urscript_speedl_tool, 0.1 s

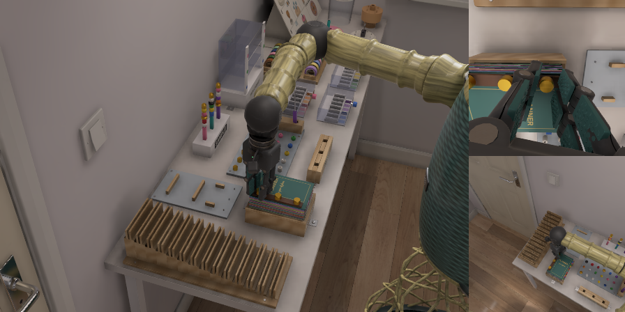R 77 970 1051, 0 100 0, -81 1 58, 24. Base. Camera 1091, 1 64 77, 100 -1 0

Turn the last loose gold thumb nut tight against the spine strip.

speedl(in_tool([0.003, -0.005, -0.005, -0.04, 0.00, -1.93]), a=5)
rq_move(199)
set_base([0.000, 0.000, 0.00])
